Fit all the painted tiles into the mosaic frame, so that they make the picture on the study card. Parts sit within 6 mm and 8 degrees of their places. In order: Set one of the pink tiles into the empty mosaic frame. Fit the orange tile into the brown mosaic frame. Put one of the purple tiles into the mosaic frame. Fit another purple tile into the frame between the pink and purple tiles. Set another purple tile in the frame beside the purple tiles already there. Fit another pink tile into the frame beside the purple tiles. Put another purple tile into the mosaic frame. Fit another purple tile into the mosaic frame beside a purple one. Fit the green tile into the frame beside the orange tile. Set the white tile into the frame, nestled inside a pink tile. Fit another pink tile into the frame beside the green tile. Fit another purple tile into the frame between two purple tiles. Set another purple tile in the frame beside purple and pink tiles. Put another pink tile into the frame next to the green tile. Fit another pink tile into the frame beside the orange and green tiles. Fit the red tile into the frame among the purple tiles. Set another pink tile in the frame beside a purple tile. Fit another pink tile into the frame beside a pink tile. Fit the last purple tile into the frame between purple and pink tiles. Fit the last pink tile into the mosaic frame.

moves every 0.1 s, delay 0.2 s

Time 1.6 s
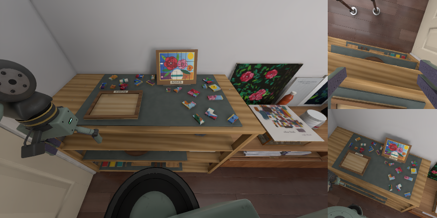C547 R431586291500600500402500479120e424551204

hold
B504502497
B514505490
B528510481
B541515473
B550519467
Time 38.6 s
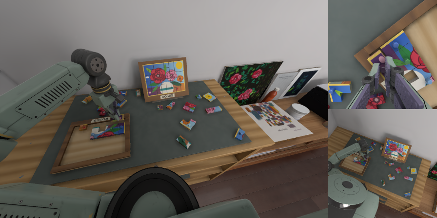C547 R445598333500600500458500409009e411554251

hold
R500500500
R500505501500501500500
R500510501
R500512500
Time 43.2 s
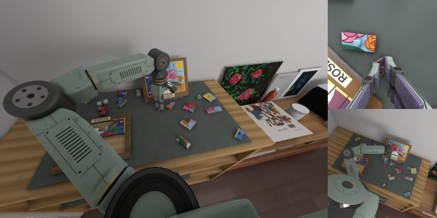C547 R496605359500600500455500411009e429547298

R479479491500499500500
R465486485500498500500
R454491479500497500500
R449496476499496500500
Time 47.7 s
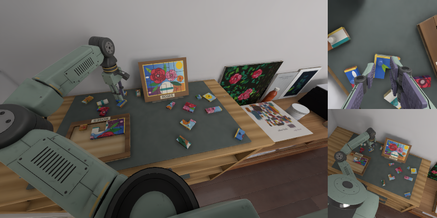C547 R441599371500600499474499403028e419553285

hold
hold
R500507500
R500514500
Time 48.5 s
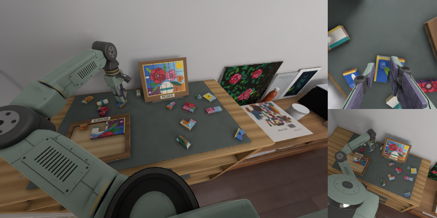C547 R441604371500600500474500403028e418556284

hold
R500501500
hold
hold
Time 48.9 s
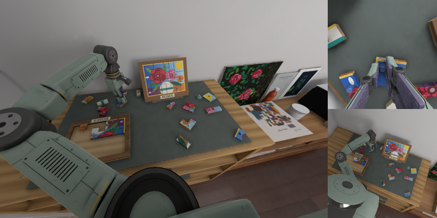C547 R440606371500600500474500403010e418556284

hold
hold
R500488500
R501477498500501500500
R503474488500504500500
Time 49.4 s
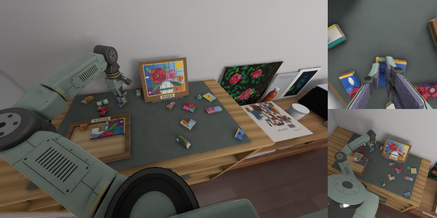C547 R440606371500600500474500403010e418556284

R505479476500509500500
R509485459500515500500
R512490445500520500500
R514495439499523499500
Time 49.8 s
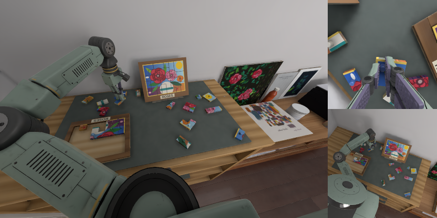C547 R442596364500600500465500406010e416551276

R514498439498523499500e490503453
R514500438499524499500e495495447
R514500438499523500500e498496447
R514501440499522500500e499505451
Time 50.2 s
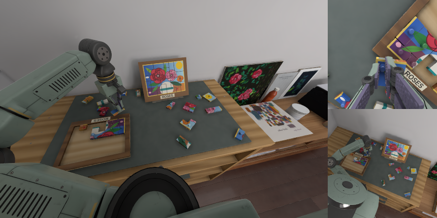C547 R448594338499600501436500423010e412551254

R512503445498521499500e504500451
R512503448498520499500e505502452
R511503451499518499500e508504454
R508504463499514499500e510499461
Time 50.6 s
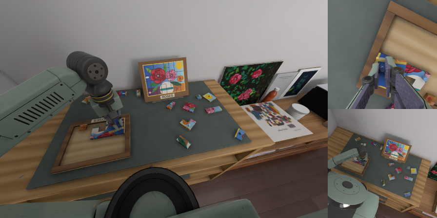C547 R454594313499600501415500448010e413552232

R506505474499510499500e509499474
R504506486499506500500
R502508494
hold
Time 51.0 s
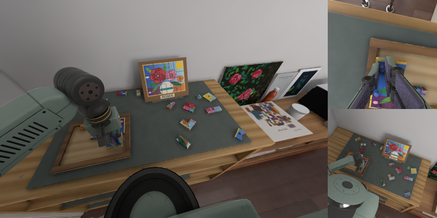C547 R457596298500600500407500464010e416553219

hold
hold
R500506500
R499512500
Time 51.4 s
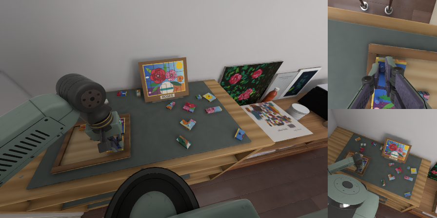C547 R457598297500600500406500465010e416554219

R499514500
R500512500
R500509500
R500505500500500500510
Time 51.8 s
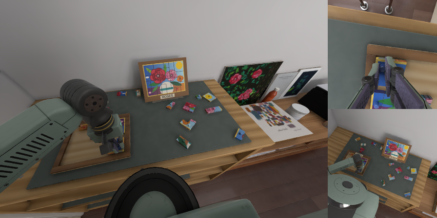C547 R457603297500600500406500465010e415557219

R500502500500500500508
R500501500
hold
hold
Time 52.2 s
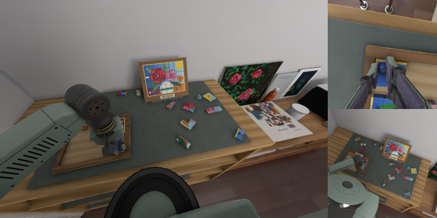C547 R457605297500600500406500465018e415557219

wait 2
R500488500
R502478501500500500510e503486502
R512478504
R525485508
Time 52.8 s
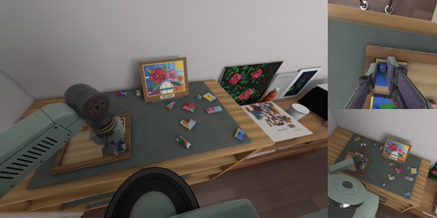C547 R457602297500600500406500465018e416555219

R542492514500499500500
R556497517
R564500517500498499500e500479573
R565500515e501494585
